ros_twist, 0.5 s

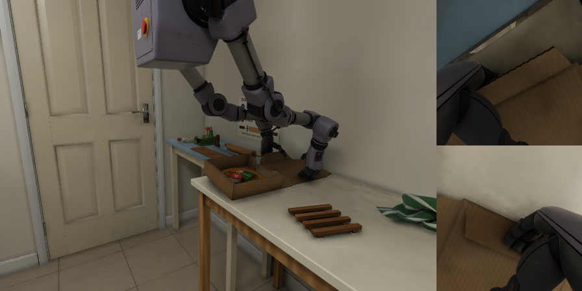R 596 -28 56, 18 85 -50, -11 -49 -87, 60, tips 15 9 124, 24 85 126, 5 85 125, -14 84 121, -36 85 110. L 583 116 45, 13 -83 -54, 8 -53 84, 59, tips 15 -9 124, 24 -84 125, 5 -83 125, -14 -84 122, -35 -78 111. Base. Camera -250 -736 370, 48 85 -22, 87 -49 2

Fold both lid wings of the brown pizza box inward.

right_twist: {linear: {x: -0.001, y: 0.000, z: 0.001}, angular: {x: 0.00, y: 0.00, z: 0.00}}
right_gripper: {position: 0.079}
right_thumb: {thumb_x: 0.000, thumb_y: 0.000, thumb_z: 0.000}
right_index: {index_x: -0.001, index_y: -0.003, index_z: 0.001}
right_middle: {middle_x: 0.000, middle_y: -0.002, middle_z: 0.003}
right_ring: {ring_x: 0.000, ring_y: 0.000, ring_z: 0.000}
right_little: {little_x: 0.000, little_y: 0.000, little_z: 0.000}
left_twist: {linear: {x: 0.001, y: 0.057, z: 0.013}, angular: {x: -0.14, y: -0.02, z: 0.05}}
left_gripper: {position: 0.063}
left_thumb: {thumb_x: 0.000, thumb_y: 0.000, thumb_z: 0.000}
left_index: {index_x: 0.000, index_y: 0.000, index_z: 0.000}
left_middle: {middle_x: 0.000, middle_y: -0.003, middle_z: 0.000}
left_ring: {ring_x: 0.000, ring_y: 0.000, ring_z: 0.000}
left_little: {little_x: -0.001, little_y: -0.003, little_z: -0.001}
cmd_vel: {linear: {x: 0.000, y: 0.000}, angular: {z: 0.000}}
